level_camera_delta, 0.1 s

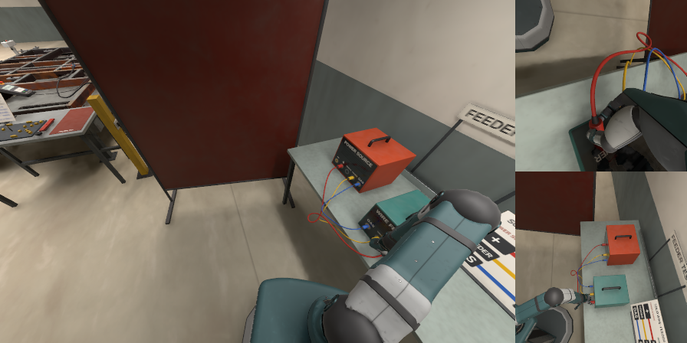R 627 884 283, 71 67 -21, -37 61 70, 8, tips 20 31 123, 17 64 125, 6 45 62. Base. Camera 1749, 0 73 68, 100 0 0

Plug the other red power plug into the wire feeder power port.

R500500501501500499492t499533485i506463481m500500500 B500500500
